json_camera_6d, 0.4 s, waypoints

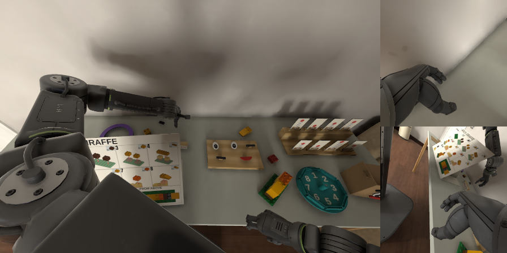R 213 324 456, -1 64 77, -82 -45 37, 47, tips 13 9 104, 20 68 105, 5 69 105, -9 34 55, -18 32 50. L -66 -28 753, 0 63 78, -7 77 -63, 53, tips 13 -6 104, 20 -72 105, 6 -72 105, -8 -34 55, -18 -32 50. Base. Head 31 50. Camera 1405, 0 -64 -77
{"right": {"position": [0.213, 0.324, 0.456], "rotation": [-0.578, 0.625, -0.525, -0.816, -0.447, 0.366], "gripper": 0.047, "thumb": [0.013, 0.009, 0.104], "index": [0.020, 0.068, 0.105], "middle": [0.005, 0.069, 0.105], "ring": [-0.009, 0.034, 0.055], "little": [-0.018, 0.032, 0.050]}, "left": {"position": [-0.066, -0.028, 0.753], "rotation": [0.997, 0.055, -0.050, -0.074, 0.773, -0.630], "gripper": 0.053, "thumb": [0.013, -0.006, 0.104], "index": [0.020, -0.072, 0.105], "middle": [0.006, -0.072, 0.105], "ring": [-0.008, -0.034, 0.055], "little": [-0.018, -0.032, 0.050]}, "base": [0.000, 0.000, 0.000], "head": [0.541, 0.878]}

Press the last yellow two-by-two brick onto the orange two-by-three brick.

{"right": {"position": [0.213, 0.324, 0.456], "rotation": [-0.578, 0.625, -0.525, -0.816, -0.446, 0.367], "gripper": 0.046, "thumb": [0.013, 0.009, 0.104], "index": [0.020, 0.068, 0.105], "middle": [0.005, 0.069, 0.105], "ring": [-0.009, 0.034, 0.055], "little": [-0.018, 0.032, 0.050]}, "left": {"position": [-0.191, -0.009, 0.754], "rotation": [0.908, -0.323, 0.266, 0.418, 0.698, -0.581], "gripper": 0.054, "thumb": [0.013, -0.006, 0.104], "index": [0.020, -0.072, 0.105], "middle": [0.006, -0.073, 0.105], "ring": [-0.008, -0.034, 0.055], "little": [-0.018, -0.033, 0.049]}, "base": [0.000, 0.000, 0.000], "head": [0.541, 0.878]}
